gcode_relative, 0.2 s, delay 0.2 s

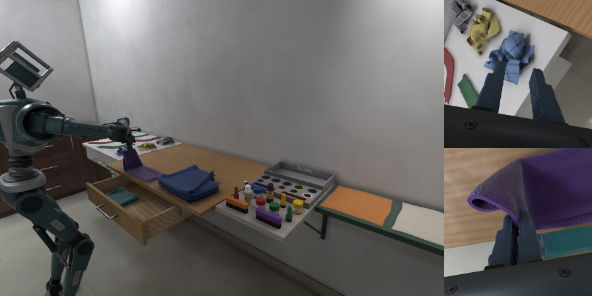R 507 -92 944, 14 5 -99, 1 -100 -5, 4. L 443 261 1003, 79 -19 -58, -61 -29 -74, 29. Base. Camera -189 -1526 1403, 71 64 -29, 66 -75 -1

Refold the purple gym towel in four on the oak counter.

T1 G91 G1 X0.1 Y-25.1 Z6.7 A2.0 B-0.2 C0.0 S0.0
